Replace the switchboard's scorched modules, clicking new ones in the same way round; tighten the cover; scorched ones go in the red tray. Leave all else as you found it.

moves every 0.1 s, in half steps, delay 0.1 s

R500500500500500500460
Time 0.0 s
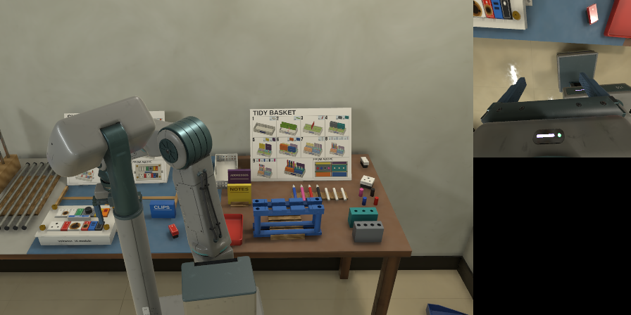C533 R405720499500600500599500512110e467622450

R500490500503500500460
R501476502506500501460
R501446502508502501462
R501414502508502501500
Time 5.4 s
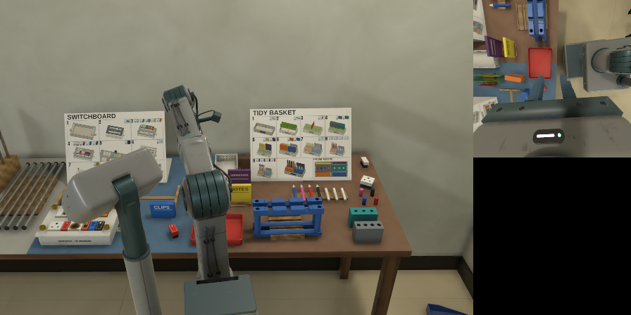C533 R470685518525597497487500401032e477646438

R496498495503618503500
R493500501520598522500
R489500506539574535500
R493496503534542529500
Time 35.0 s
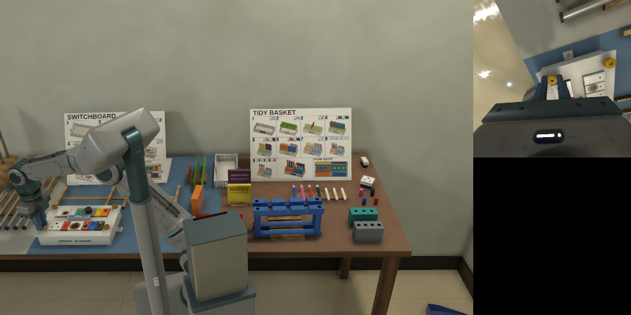C533 R322754532499600500501500600019e405673509

R504502502500370497500
R503502503502370499500
R503502503502372499500
R503500503502372499500
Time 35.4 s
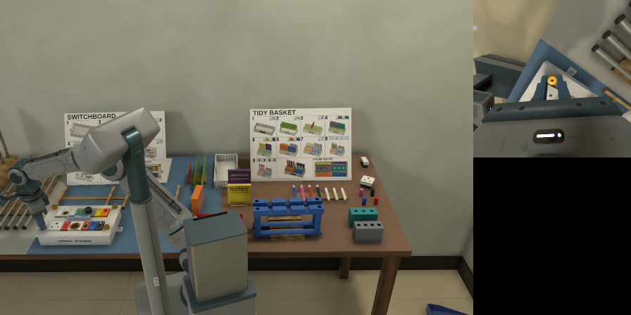C533 R322754532500600500423500564019e406674515

R503498503502370499500
R503496503499370498500
R503494503499370498500
R503494503500370500500
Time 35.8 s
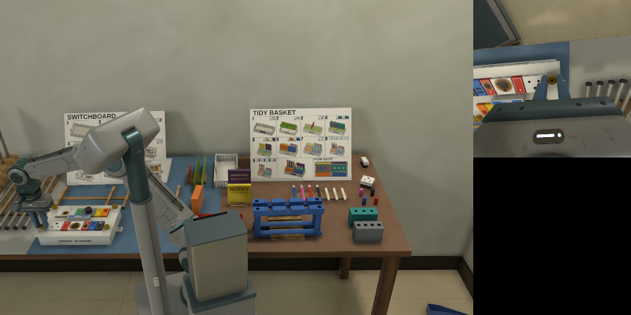C533 R322753532500600499402500480019e408676521

R503494503500378500500
R503496503500420500500
hold
hold
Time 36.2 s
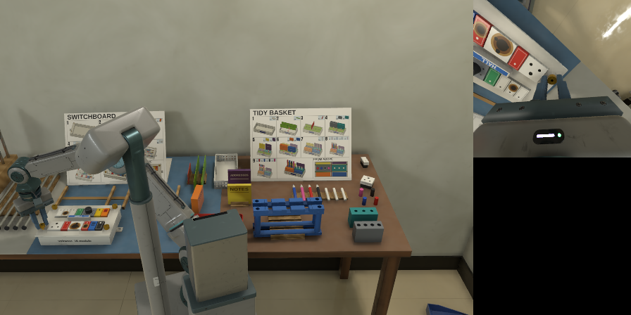C533 R322752532500600499429499429019e409677524

R503500503502500499500
hold
hold
R503484503
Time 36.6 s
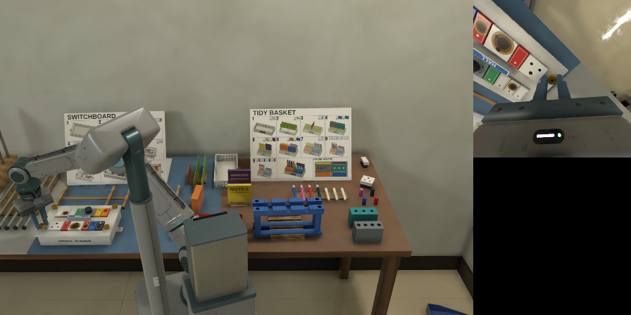C533 R322752532500600499430499429019e409677524

R511470504502510499500
R543460506500540500500
R582464506500574500500
R614476508500604500500
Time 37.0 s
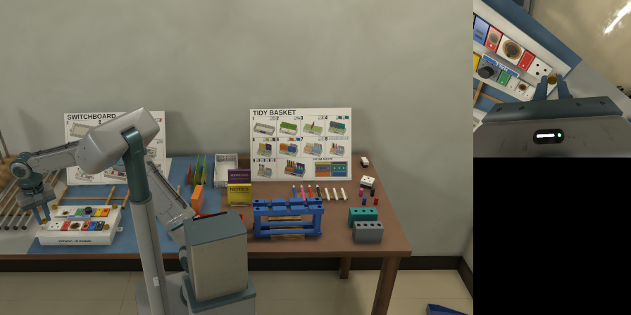C533 R330746533500600500414500448019e416670522

R628488509500620500500
R634498510500626500500
R636498509500628500500
R636498509499628498500
